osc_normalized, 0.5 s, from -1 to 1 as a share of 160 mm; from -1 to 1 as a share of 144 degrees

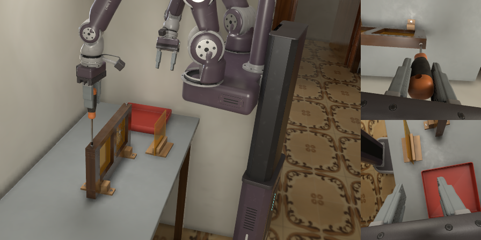R 390 -271 312, -8 42 -90, 98 19 0, 54. L 371 316 370, 0 1 -100, -8 100 1, 33. Base. Camera -326 1354 928, 32 -84 -44, -92 -39 8

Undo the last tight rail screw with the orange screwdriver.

[-0.002, -0.002, 0.000, 0.000, 0.000, 0.000, -0.16, 0.009, -0.005, 0.001, -0.001, 0.000, 0.440, 1.00, 0.000, 0.000, 0.000]
